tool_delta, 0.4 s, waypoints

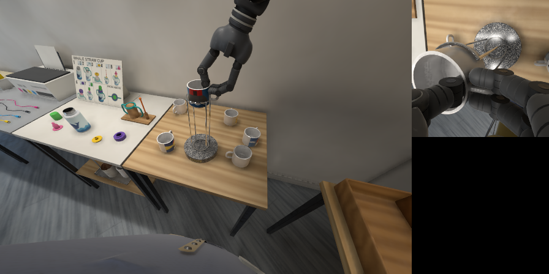R 23 221 435, -33 94 8, 90 34 -27, 0, tips 0 -20 178, 15 -3 166, -15 -3 166. Camera 1331, 0 72 70, 100 0 0

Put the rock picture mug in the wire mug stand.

R504554651502500500500t500517493i500491494m500490494
